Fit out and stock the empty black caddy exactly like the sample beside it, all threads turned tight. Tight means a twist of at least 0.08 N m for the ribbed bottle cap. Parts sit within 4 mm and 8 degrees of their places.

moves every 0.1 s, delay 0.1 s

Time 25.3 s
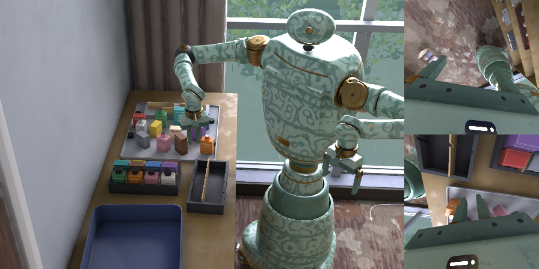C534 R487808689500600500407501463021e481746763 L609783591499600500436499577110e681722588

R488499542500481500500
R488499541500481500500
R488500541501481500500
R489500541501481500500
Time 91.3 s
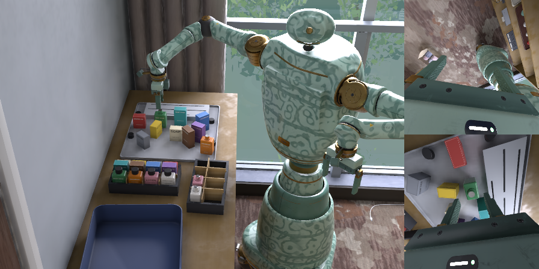C534 R450806754501600500511499599054e503732799 L609783591499600500436499577110e681722587

R500522500500502500500
R500522500
R501520500
R501517501
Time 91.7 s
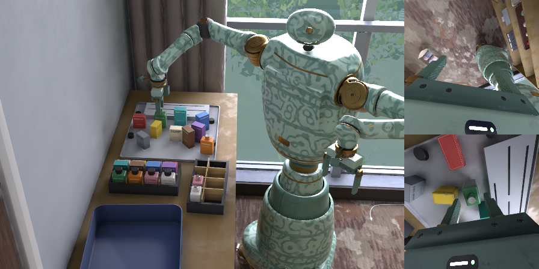C534 R450816754501600500513499599054e501734797 L609783591499600500436499577110e681722588

R500510500
hold
hold
R501499500500501500480
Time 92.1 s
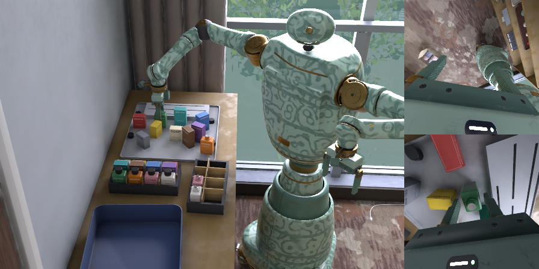C534 R450820754501600500513499599054e500735797 L609783591499600500436499577110e681722588

hold
R500500500
hold
hold
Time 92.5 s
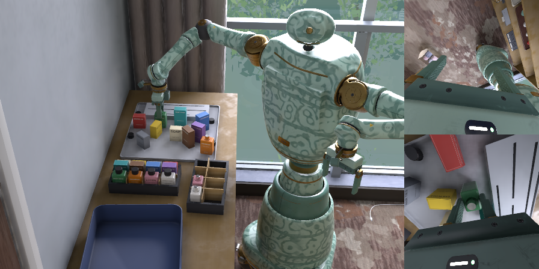C534 R451820754501600500514499599037e500735797 L609783591499600500436499577110e681722588

R500500500500500500496
R500498500
R500489501
R500476501
R501460500
R502450498
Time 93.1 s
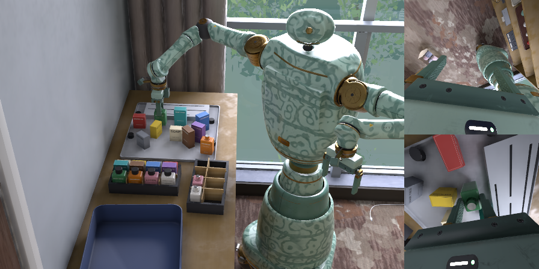C534 R451813755501600500514499599037e503733799 L609783591499600500436499577110e681722587

R506452491
R510462481500499500500
R516477470500494500500
R520491463500488500500
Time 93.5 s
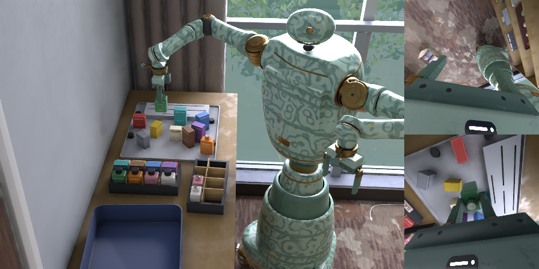C534 R453795750500600500514500599037e504731800 L609783591499600500436500577110e681722587

R520499465500484500500
R517500470500482500500
R516500473500481499500
R515499472500481499500
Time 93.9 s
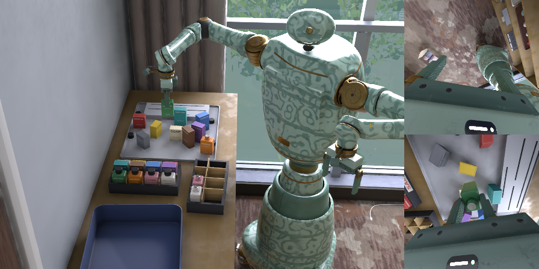C534 R461793735500600501491499600037e499733796 L609783591499600500436499577110e681722587

R515499472500481500500
R516500472499481500500
R515500473499481500500e488505484
R515500473500481500500e487503482
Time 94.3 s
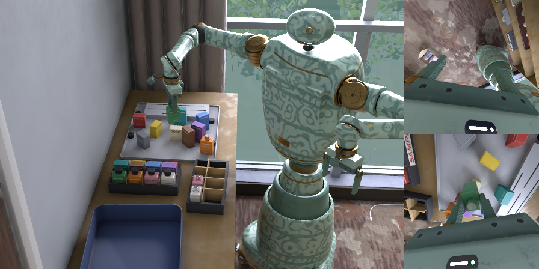C534 R467793723500600501463500593037e494737790 L609783591499600500436499577110e681722587

R515499473500481500500
R516499472500481500500
R516499472500481500500
R515499473500481500500
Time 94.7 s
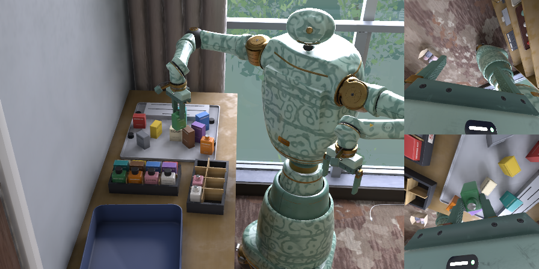C534 R474794711500600501437500578037e488739781 L609783591499600500436500577110e681722587

R515500473499481500500
R516500473499481500500
R516499473500481500500
R515499473500481500500
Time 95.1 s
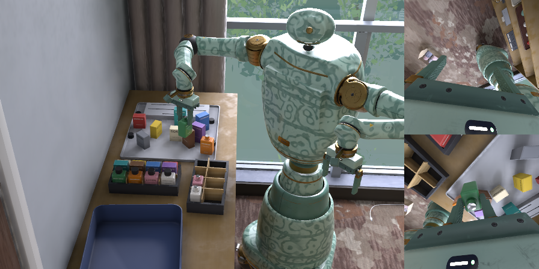C534 R480794699500600500417500556037e483742771 L609783591499600500436500577110e681722587

R515500473500482500500
R516500472500481500500
R517499470500481500500
R519500467500483500500
